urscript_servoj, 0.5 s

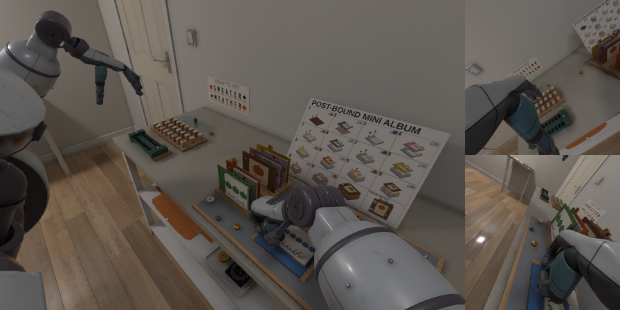R joints 118 60 -87 123 96 -51 -20, 604 -106 803, 0 4 -100, 21 98 4, 3, tips 24 40 134, 27 71 136, 9 56 78. L joints 10 77 70 125 89 -98 23, 490 527 1083, 0 0 -100, -100 0 0, 119, tips 21 14 152, 30 -130 154, 6 -130 154. Torso joints 269. Base. Camera 279 -374 1353, 53 65 -55, 76 -65 -3
servoj([2.0588, 1.0499, -1.5227, 2.1496, 1.6764, -0.8888, -0.3405]) # right
rq_move(248) # right
set_thumb([0.024, 0.040, 0.134]) # right
set_index([0.027, 0.071, 0.136]) # right
set_middle([0.009, 0.056, 0.078]) # right
servoj([0.1715, 1.3470, 1.2298, 2.1802, 1.5502, -1.7125, 0.4011]) # left
rq_move(0) # left
set_thumb([0.021, 0.014, 0.152]) # left
set_index([0.030, -0.130, 0.154]) # left
set_middle([0.006, -0.130, 0.154]) # left
set_torso([0.269])
set_base([0.000, 0.000, 0.0000])

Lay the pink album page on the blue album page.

rq_move(231) # right
set_thumb([0.024, 0.035, 0.134]) # right
set_index([0.026, 0.079, 0.136]) # right
set_middle([0.009, 0.055, 0.085]) # right
set_base([0.000, 0.000, 0.0001])
